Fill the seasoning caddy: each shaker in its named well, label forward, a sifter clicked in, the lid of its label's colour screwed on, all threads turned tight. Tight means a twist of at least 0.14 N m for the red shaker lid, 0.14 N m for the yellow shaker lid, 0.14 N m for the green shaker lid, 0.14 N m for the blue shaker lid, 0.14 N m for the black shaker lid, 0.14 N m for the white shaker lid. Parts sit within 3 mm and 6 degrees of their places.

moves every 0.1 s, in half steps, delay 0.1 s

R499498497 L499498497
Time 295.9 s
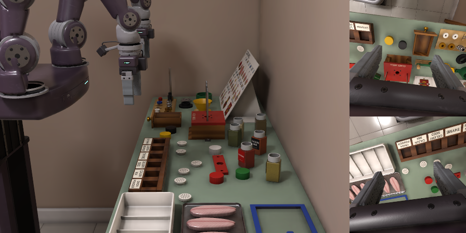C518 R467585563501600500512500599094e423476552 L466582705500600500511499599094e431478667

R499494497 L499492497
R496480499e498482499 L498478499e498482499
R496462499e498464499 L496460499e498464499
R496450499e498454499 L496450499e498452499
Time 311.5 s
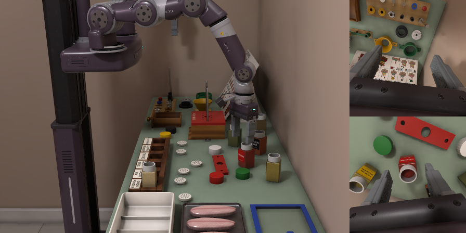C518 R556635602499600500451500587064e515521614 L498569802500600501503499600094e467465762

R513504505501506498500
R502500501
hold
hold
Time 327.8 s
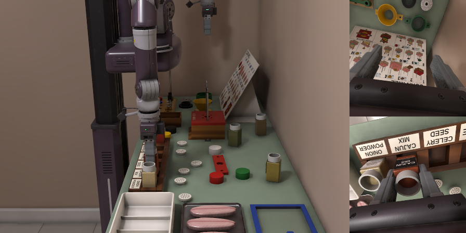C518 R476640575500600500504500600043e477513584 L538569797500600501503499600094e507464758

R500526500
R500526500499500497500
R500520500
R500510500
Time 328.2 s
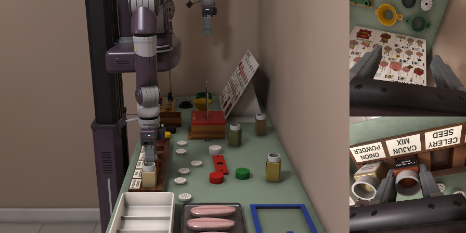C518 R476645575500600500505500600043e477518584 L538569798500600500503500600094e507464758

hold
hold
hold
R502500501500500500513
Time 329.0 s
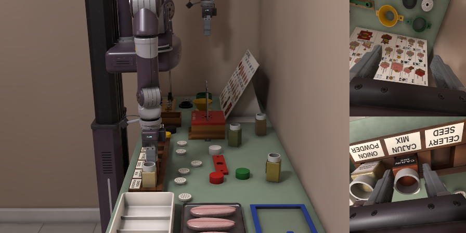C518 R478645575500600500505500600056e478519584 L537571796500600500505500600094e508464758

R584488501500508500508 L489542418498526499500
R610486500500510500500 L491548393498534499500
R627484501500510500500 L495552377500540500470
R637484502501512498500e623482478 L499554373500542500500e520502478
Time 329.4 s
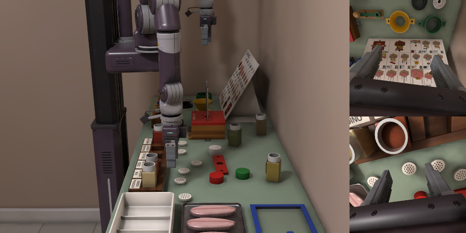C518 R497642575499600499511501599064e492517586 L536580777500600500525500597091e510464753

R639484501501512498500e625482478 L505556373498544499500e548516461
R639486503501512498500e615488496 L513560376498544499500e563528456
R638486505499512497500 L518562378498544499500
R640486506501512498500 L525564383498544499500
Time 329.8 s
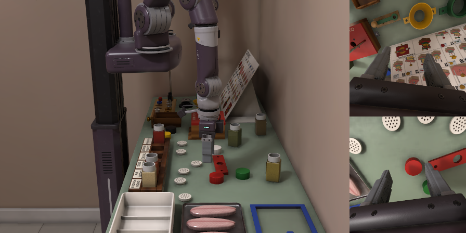C518 R527639575500600500519500598064e515514586 L538593751500600501554500584064e520467745

R644484501501512498500 L533562388498544499500
R641486502501512498500 L543562392498544499500
R637488502501512498500 L551562393500544500500
R622490501501510498500 L559560394501542498500
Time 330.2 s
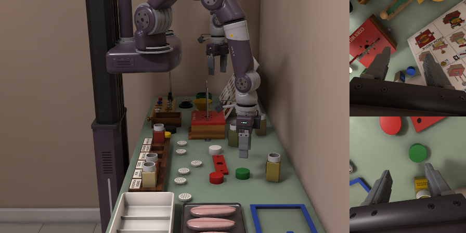C518 R556636576499600499528501596064e532515593 L546607728499600500577501563064e537479730

R601494501501508498500 L566560397499542497500
R570498502501506498500 L575558403499544497500
R542498502499504497500 L582558406499544497500
R519498501 L589558406499544497500
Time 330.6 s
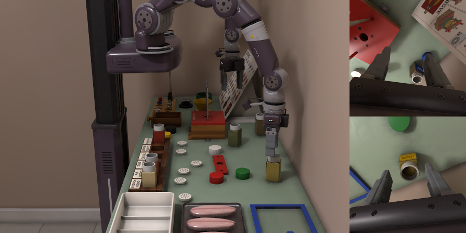C518 R575636577499600500533500594064e540521597 L560620707499600501593500536064e546492712

R506498500 L591556411498542499500
L588550423498538499500
L578544438496532499500
L558538456497522497500
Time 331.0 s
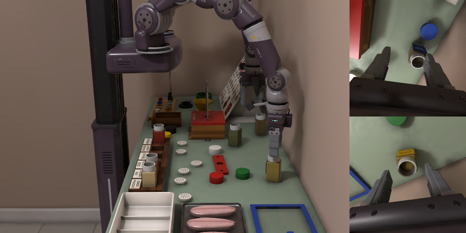C518 R577636576500600499533501594064e541522597 L579631690499600501600501509064e552508700

L536530474497514497500
L517516490
hold
hold
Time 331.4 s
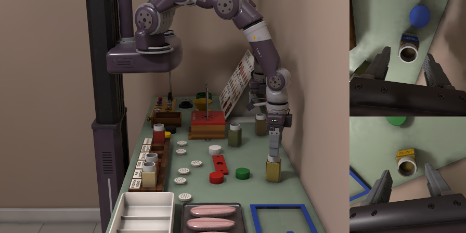C518 R577636576500600499533501594064e541522597 L585636685500600500600500500064e554518697

hold
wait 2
R499496504 L499496502
L499496504
hold
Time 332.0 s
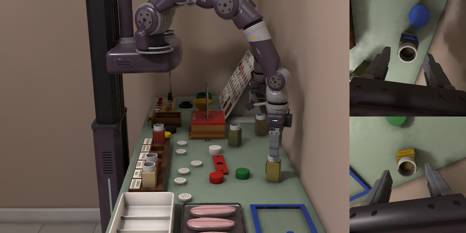C518 R577636576500600499533501594064e541522597 L586636685500600500600500500064e554518697

hold
hold
R496516500 L498518499
R496538500 L499538497
R496552500 L499552497
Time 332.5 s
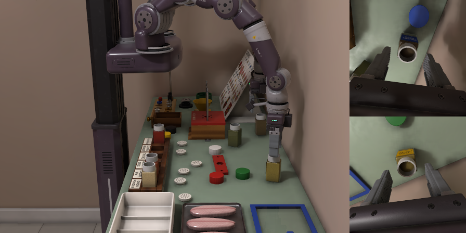C518 R577637576500600499533501594064e541523597 L586637685500600500600500500064e555519697

R497552501 L501552498500502500500
R497540501 L497538501
R497522503501500498472 L497522503501500498472
R497508503 L497508503
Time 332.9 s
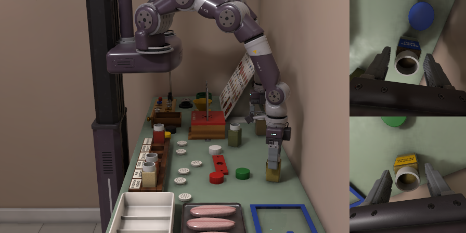C518 R576647576500600500533500594064e543532596 L586648684499600500600501499064e556529696

L497502501
hold
hold
hold
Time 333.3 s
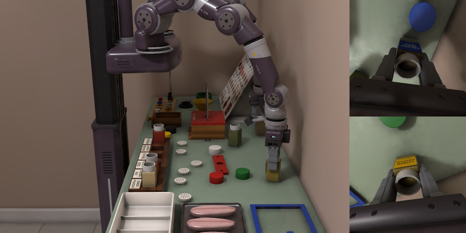C518 R576649576500600500533500594044e543533596 L586649684500600501600500499043e556530696

R497484501500496500490 L497484503500492500490
R497466503500490500500 L492466503500482500500
R493450506500482500500 L488448504500466500500
R489442511500474500500 L481440505500450500500
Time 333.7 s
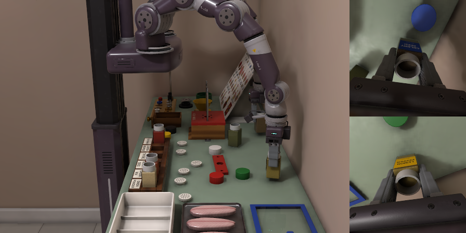C518 R576645577500600500529500596043e542530596 L585645684500600500600500508043e555527696

R490438513500470500500 L474434507500434500500
R491442512500470500500 L471434508500426500500
R493450508500478500500 L474436507500430500500
R496458505500486500500 L478438506499438502500
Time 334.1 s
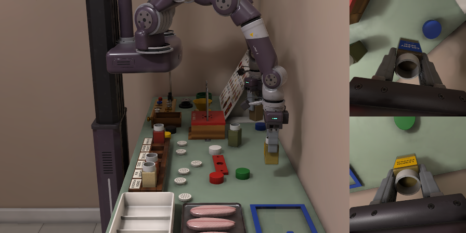C518 R574633578501600500509500600043e540519598 L580631685501600500585499553043e552513697

R496474505 L485446505501456503500
R497490503499498502500 L490458504502474501500
L495476502500488500500
hold
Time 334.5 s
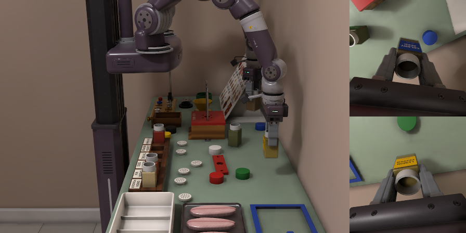C518 R574629579500600500504500600043e539514599 L577622686500600501567499575043e549503698

L499496502
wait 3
L497498503
R499496502
hold
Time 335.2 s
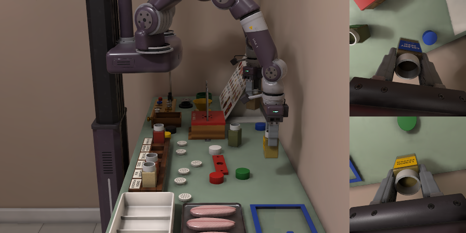C518 R574629579500600500505500600043e539514599 L577621686500600500566500575043e548502698

L497498501
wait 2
B498498500
B492493500
B483485500
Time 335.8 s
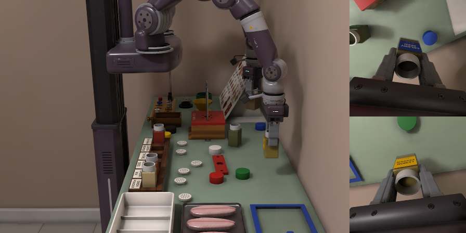C518 R574629579500600500505500600043e539514599 L577621686500600500566500575043e548502698

B473477500
B465470500
B458464499
B454460499
